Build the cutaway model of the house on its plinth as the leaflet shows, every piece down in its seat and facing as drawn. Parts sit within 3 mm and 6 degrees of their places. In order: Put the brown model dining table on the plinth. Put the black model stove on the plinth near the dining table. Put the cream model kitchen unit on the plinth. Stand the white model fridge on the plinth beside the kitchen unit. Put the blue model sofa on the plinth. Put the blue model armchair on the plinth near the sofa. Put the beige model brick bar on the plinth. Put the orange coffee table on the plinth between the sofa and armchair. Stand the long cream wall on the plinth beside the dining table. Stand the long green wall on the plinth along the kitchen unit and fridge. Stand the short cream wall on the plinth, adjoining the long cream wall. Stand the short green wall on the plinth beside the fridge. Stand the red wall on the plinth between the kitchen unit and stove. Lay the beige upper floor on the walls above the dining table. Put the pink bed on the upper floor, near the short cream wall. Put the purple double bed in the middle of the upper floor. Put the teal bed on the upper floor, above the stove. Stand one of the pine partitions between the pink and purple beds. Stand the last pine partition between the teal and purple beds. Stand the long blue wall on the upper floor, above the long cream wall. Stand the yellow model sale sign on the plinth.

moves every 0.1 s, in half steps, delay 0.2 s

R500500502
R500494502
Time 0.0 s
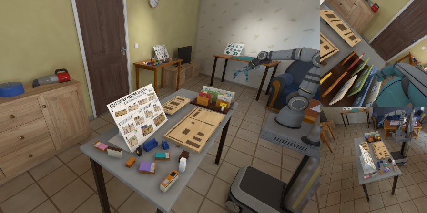C526 R662590556500600500424500565081t513490603i518589604m503590605e727535476

R500482502e500482500
R500462502e500464500
R500444502e500448500
R500436502e500444500
R500436500e500444500
R500440500e500444500
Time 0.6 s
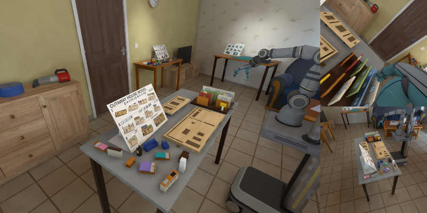C526 R662585556500600500424500565081t513490603i518589604m503590605e727530476

R500442502e500444500
R500450502e500444500
R500466502e500452502
hold
hold
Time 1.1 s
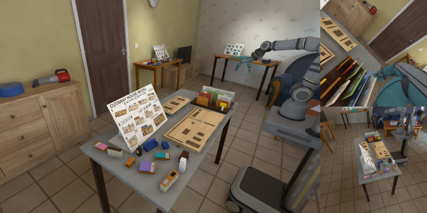C526 R662573556500600500424500565081t513490603i518589604m503590605e727519476

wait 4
Ri501500500m501500500
Ri502500500
Rm502500500
hold
hold
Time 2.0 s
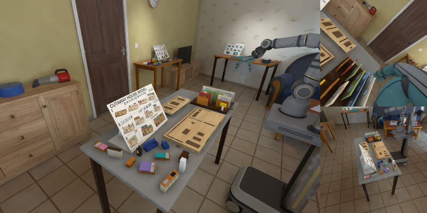C526 R662571556500600500424500565081t513490603i519589604m504590605e727515476

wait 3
B501505500
B504513501
B506522502
B509531503
B511539504
B513547505
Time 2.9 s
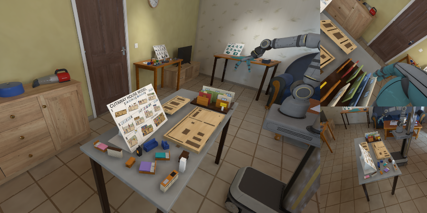C526 R659571553500600500424500565081t513490603i520589604m506590605e723515474

B515554505
B517560505
B518565506
B519569507
B520572507
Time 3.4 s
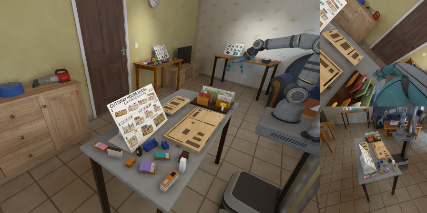C526 R637571538500600500423500563081t513490603i520589604m506590605e703515460

B520573507
B520574507
B520573507
B520571506
B519568506
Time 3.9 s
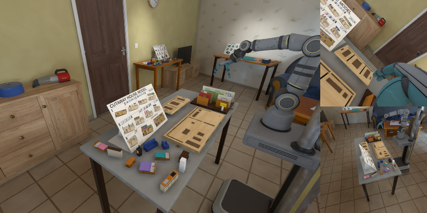C526 R604571515500600500421500561081t513490603i520589604m506590605e672515438

B518564506
B516559506
B515552505
B513545504
B511537503
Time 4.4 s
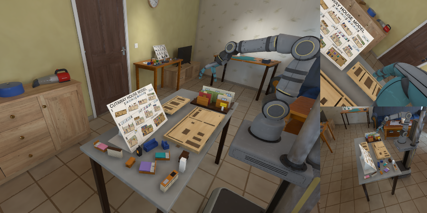C526 R575571492500600500420500560081t513490603i520589604m506590605e645515417

B508529502
B505519502
B503510501
hold
hold
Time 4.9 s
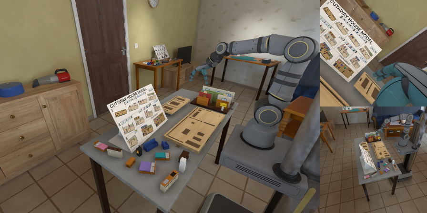C526 R559571481500600500419500559081t513490603i520589604m506590605e630515406

hold
hold
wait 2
R495490495500494500500t500503501i500497501m500497500
R488484486500484500500t500504501i500495501m500498500
R477488466500468500500t500515504i500490503m500492501
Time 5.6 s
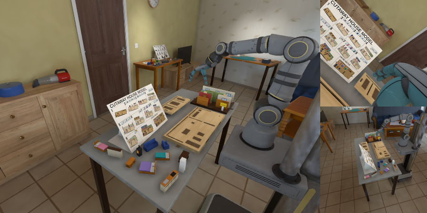C526 R559571480500600500419500559081t513490603i520589604m506590605e630515406

R465506449500450500500t500503501i500498501m500498500
R452538426500432500500t500498500i500502500
R442572411498420500500
R438604396498412500500
R440622386498410500500
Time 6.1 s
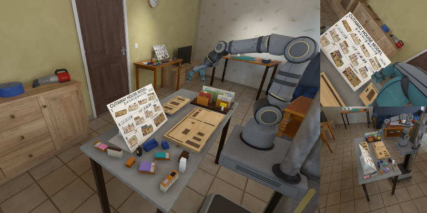C526 R554571473500600501408500538075t513497605i520584606m505585606e630515407

R447634379500410500500
R452638372500412500500
R460638367500412502500
R467638364498414502500
R475638363498414502500
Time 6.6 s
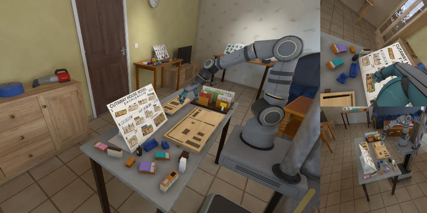C526 R543591453501600500401501484079t513493604i520584606m505586605e620515412

R481640364498418500500
R488640375498424500500
R493636394498436500500
R499622423498454500500
R501606452500470502500
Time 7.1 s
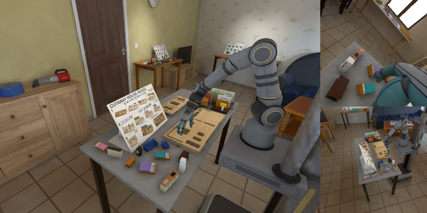C526 R537622423500600501431501427079t513493604i520584606m505586605e596519412

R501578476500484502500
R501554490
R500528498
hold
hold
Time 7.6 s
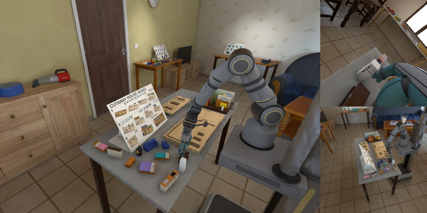C526 R536642412500600500449500414079t513493604i520584606m505586605e580529413

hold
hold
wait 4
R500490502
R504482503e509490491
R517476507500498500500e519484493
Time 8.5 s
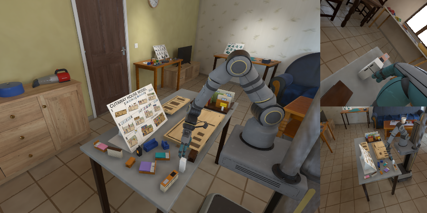C526 R536644412500600500449500414079t513493604i520584606m505586605e579530413

R533478511
R555486514500494500500
R566494518
R560502517500494498500
R543510512
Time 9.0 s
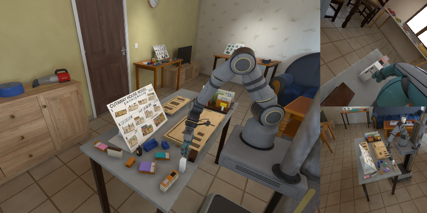C526 R540640414500600500450500413079t513493604i520584606m505586605e582527412

R523518507
R510522503
R504518503
hold
hold
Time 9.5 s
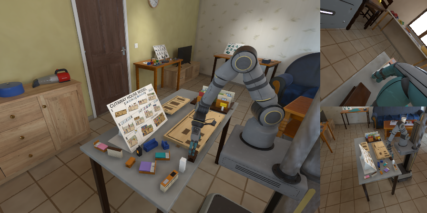C526 R549642416500600500453501412079t513493604i520584606m505586605e583526414

hold
hold
R500506502498500502500
R500514502t500503500i500501499m500497500
R499526504t500503501i500502499m500499500
R500536502t500509501i500499500m500496500
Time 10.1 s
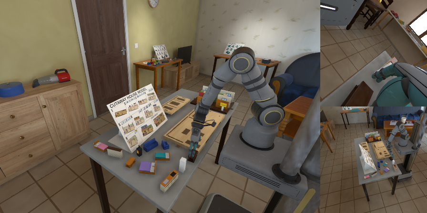C526 R549644416500600500453500412079t513493604i520584606m505586605e582527415

R500536502t500501500i500500499m500499500
R500528502t500505500i500502499m500497500
R500516502t500496499i501505498m500501500
Rt500499500m500499500
Rt500496499i501502498m500501500
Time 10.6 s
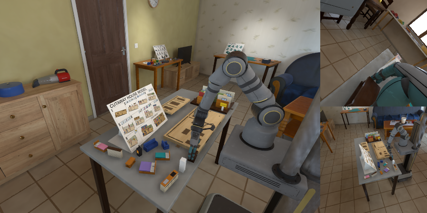C526 R549650416500600499453499412069t513500605i519580607m505582605e577531417

Rt500501500i500504499m500497500
Rt500507500i500498499m500492500
Rt500510500i500495499m500490500
Rt500503500i500493499m500495500
Rt500498500i500496499m500499500
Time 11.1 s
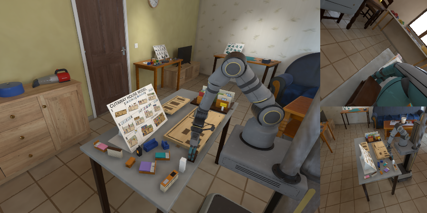C526 R549651416500600500453500412065t513501605i520580607m505577605e577532417

Rt500507500i500503500m500496499
Rt501517500i500500501m500493499
Rt501523499i500495501m500490499
Rt500519499m500489499
R502492500t500519498i499492500m500486498
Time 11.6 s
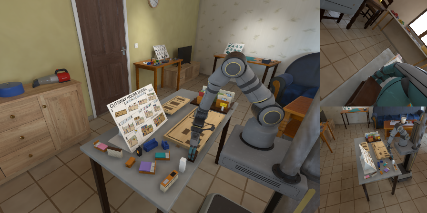C526 R549651416500600500453500412060t513505605i520578606m505576605e577532417

R502480500
R500462500
R500448502m500487499
R500450502
R502458502
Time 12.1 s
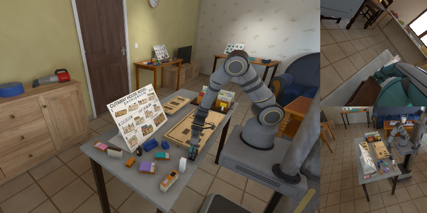C526 R549649416500600500453500412059t513505605i520576606m505576605e579530416

hold
hold
hold
hold
R498488514
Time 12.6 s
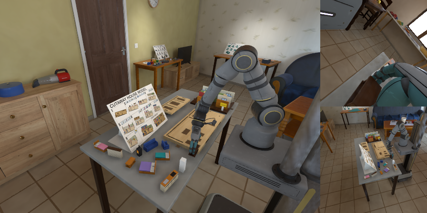C526 R549641416500600500453500412059t513505605i519576606m505576605e585526415

R499480532500502500500
R497472566500504500500e505500511
R498476601500506500500e493508521
R495482635500508500500e476524539
R495492661500510500500e464538555
R495496677500510500500e460552569
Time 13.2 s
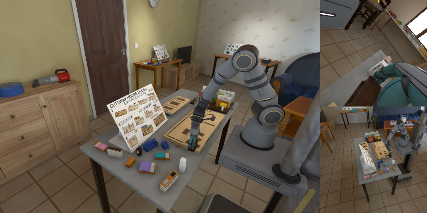C526 R548638424499600500451499413059t513505605i519576606m505576605e585525416

R497500677500510500500
R497502659500508500500t499520498i500494500
R497504633500508500500
R497518594502506500500
R498532558
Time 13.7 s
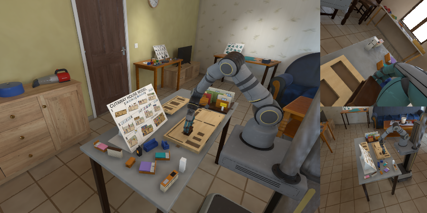C526 R547637457500600499446499416059t513505605i520576606m505576605e578535429

R500538528
R500536512
R499524504
R500512502
hold
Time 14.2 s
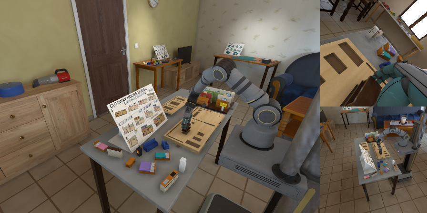C526 R547642470500600499444499417059t512505604i520577606m506576605e576543438

hold
hold
R502502498502502502500
R504506499502504502500
R504508499502506502500t501520499
R502508500
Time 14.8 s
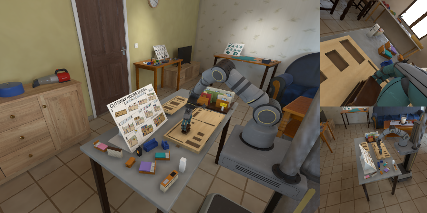C526 R547644470499600500443500418059t512505604i520577606m506576605e576544438

R500506500
R500506500
R500506500
R500506500
hold
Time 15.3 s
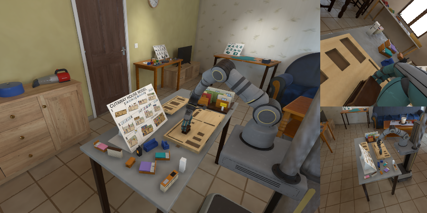C526 R547645470498600501441500419059t512505605i520577606m506576605e576544439

R500502502
hold
hold
R502500500
hold
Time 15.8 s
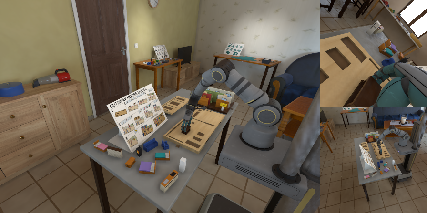C526 R547646470498600501441500419059t512505605i520577606m506576605e575545439

hold
R500502502t502520498m499487498
Rt501510500i500497501m499493500
Rt499500500i500499500m501500500
Rt499499500i500501500m501501500
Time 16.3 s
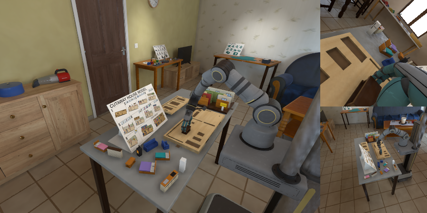C526 R548646470498600501441500419059t513505605i520577606m505576605e575545439

Rt499498500i500501500m500501500
Rt500498500i500502500m500502500
Rt500498500i500503500m500503500
Rt500495500i500505500m500505500
Rt500495500i500503500
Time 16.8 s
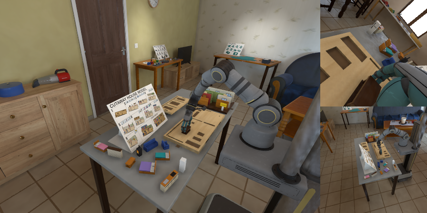C526 R547647470498600501441500419064t512502605i520579606m506578605e575545439

Rm500502500
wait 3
R500490500
R500476500e500488488
R496452499
R491430495500504500500t500502500i500499500m500498500
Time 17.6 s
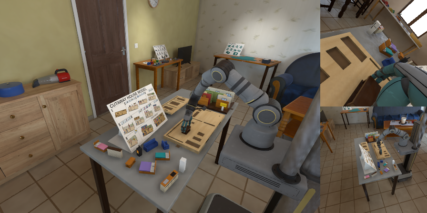C526 R547646470498600501441500419074t512496605i520583606m506583606e575545439

R476420486500516500500t500507500i500493500m500492500
R455420473500530500500t500511500i500490500m500489500
R428438455500548500500t500510500i500490500m500488500
R405458442500562500500t500510500i500491500m500489500
R387478429500572500500t500508500i500492500m500495500e506468430
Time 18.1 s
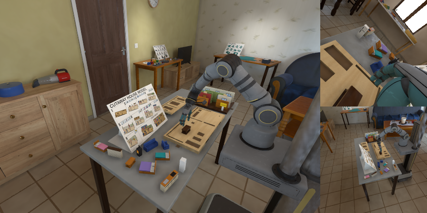C526 R544634468499600501436500423061t512503605i520576606m506576606e578537433

R380490424498578500500t500502500i500497500m500496500e500476427
R376496420498580500500t500502500i500497500
R376498418500582500500i500498499m500497499
R377500414500582502500t501509499i499494499m500495499
R379500412500582502500t500501500i500499500m500499500
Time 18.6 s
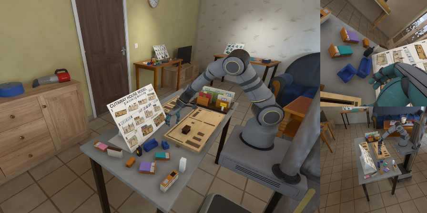C526 R523629455500600501408500461042t512512605i520566606m506566606e580530420

R385500415500580500500m500501500e472520413
R390500420500578500500t500497500e460542385
R394500424502574502500e453574350
R396498424502572502500e454612328
R400496425503570505500
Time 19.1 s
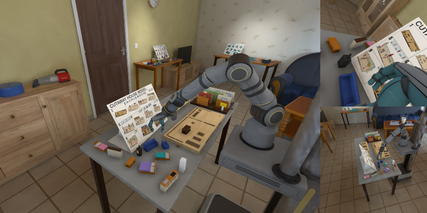C526 R499629438502600500401502517037t513514605i520564606m506564605e575532404

R407496430504564503500
R424508441504554503500
R448530456504540503500
R469544473502526502500
R486546488
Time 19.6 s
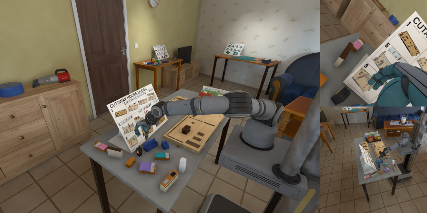C526 R480629424501600499420501559038t513514605i520564606m506564605e567557376

R494534497
hold
hold
hold
R502500502
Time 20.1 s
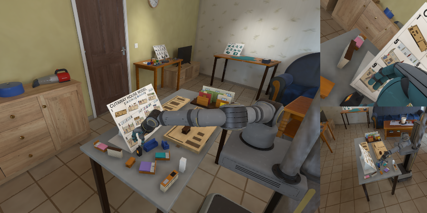C526 R475637420500600500427500568038t513514605i520564606m506564605e565567373

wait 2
R500508500
R500520500t500503500i500498500m500498500
R498542500t500504500m500499500
R498560502t500510498i500494499m500496499
R500562502t500502500i500498500m500500501
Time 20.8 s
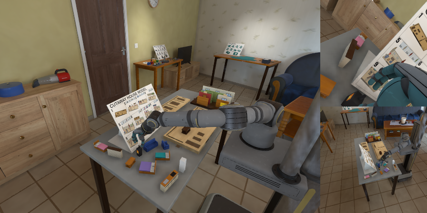C526 R475639420500600500427500568036t513515605i520563606m506563605e565568373

R500552500t500499500i500501500m500499501
R502530502i500502500
hold
hold
Rt500502500i500498500m500497499
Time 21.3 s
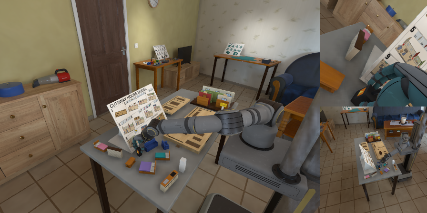C526 R475649420500600500427500568032t513518604i520562605m506562606e563574374

Rt500508500i500492500m500491499
Rt500504500i500495500m500496500
Rt500507499m500497499
Rt500502500i500497500m500497500
Rt500503500i500495500m500495500
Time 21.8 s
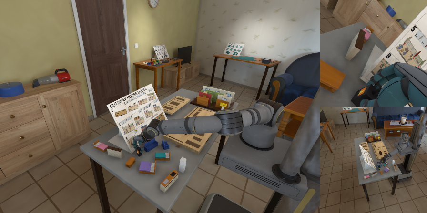C526 R475649420500600500427500568021t513522604i520556605m506556605e563574374

Rt500499500i500499500m499500500
Rt501509498i499498499m499498499
Rt502517495i499495498m499495497
Rt502520493i499492497m500492496
Ri499491497
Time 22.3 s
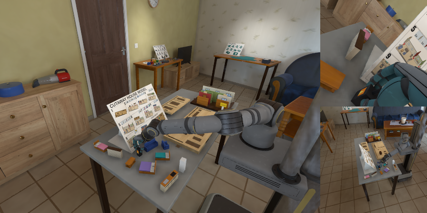C526 R475649420500600500427500568018t513524604i520555605m505555605e563574374

R500492500t501518494i499489497m500491497
R500482500
R500464500
R502448502i498490497e507482491
R502448502e507480493
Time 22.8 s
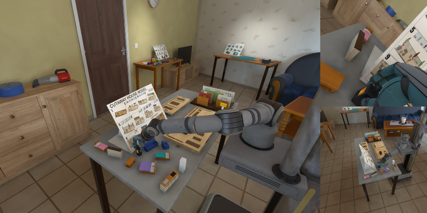C526 R475648420500600500427500568017t513525604i521554605m506555605e563573374

R502456502
R500474502
R500486502
hold
hold
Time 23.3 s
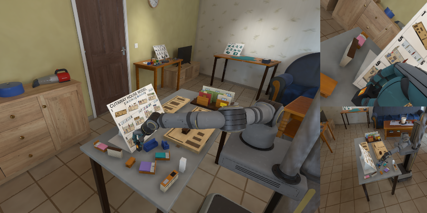C526 R475640420500600500427500568017t513525604i520554605m506555605e565570373

hold
R502490502
R502478502
R505462509500496500500
R508454517500490500500
R519460539500478500500
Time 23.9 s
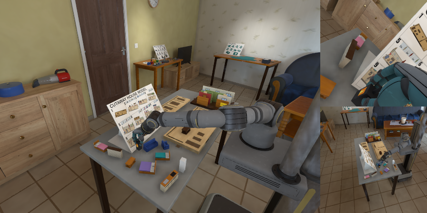C526 R475638420500600500427500568017t513525604i520554605m506555605e565569373

R529474563500466500500
R543488593498450500500
R556496615498440500500e502382644
R568498629500434500500
R578496634502432500500
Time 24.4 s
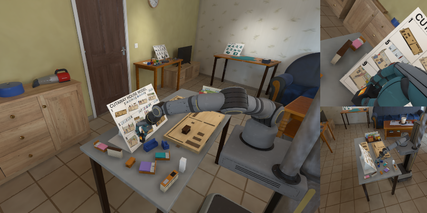C526 R480632431500600500414500552017t513525604i520554605m506555605e565555380

R586494636502434502500
R594494635500436502500e529472635
R604496632500438502500e524492613
R613498625500438502500
R622498619500440500500
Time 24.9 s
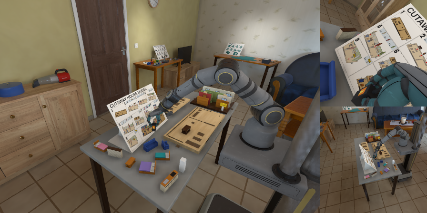C526 R494632455500600500401500514017t512525604i520554605m506555605e569539413

R630500609498440500500
R637500600498440498500
R645502591498440498500e525526580
R648502582498440500500e526528574
R651502572498438500500
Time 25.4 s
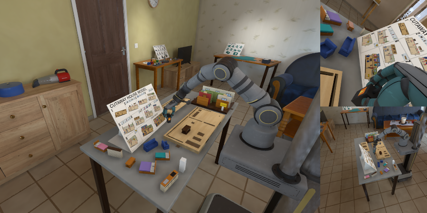C526 R521631480499600500405499469017t512525604i520554605m506555605e575540432

R651502562498438498500
R648502553498438498500
R631510543498444498500
R608522534498452498500
R576540521500466498500
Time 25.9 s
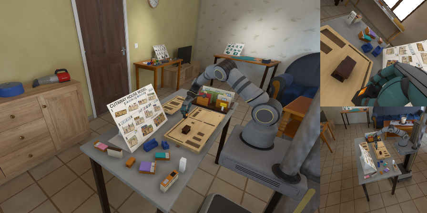C526 R551631493498600499426498432017t512525604i520554605m506555605e581545446

R547554513500480498500
R523554505500490498500e493536517
R510544503
R502526500
Rt503518494m499490496
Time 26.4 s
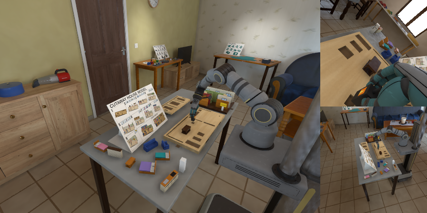C526 R563640497499600499441498419017t512525604i520554605m506555605e584552454

hold
hold
hold
hold
hold
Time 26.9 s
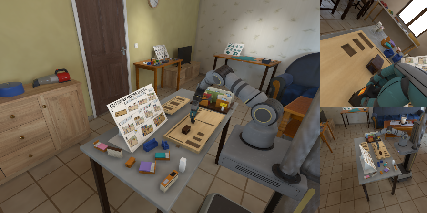C526 R564642497499600499441499419017t513525604i520554605m505554605e583554454

R502502500500496500500
R502506500498492500500
R502508500
R500508500
R500506500
R500506500
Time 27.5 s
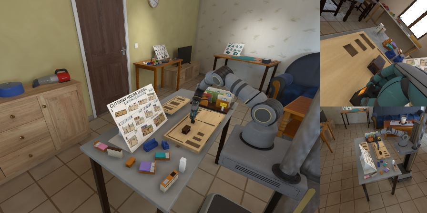C526 R564643497500600498444498417017t513525604i520554605m505554605e583555455

R500506500
R500506500t501518494
R500506500
R500506500
hold
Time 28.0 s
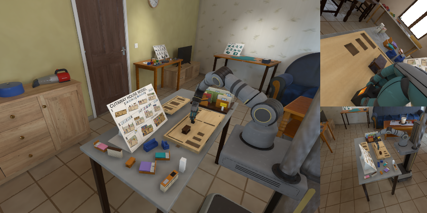C526 R564644496500600498444498417017t513525604i520554605m505554605e583556455

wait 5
R500502500
hold
hold
Rt500509497i499495498m500495498
Rt500501500i500500501m500500501
Rt500499500i500501500m500501500
Rt500499500i500502500m500502500
Rt500498500i500502500m500502500
Rt500498500i500503500m500503500
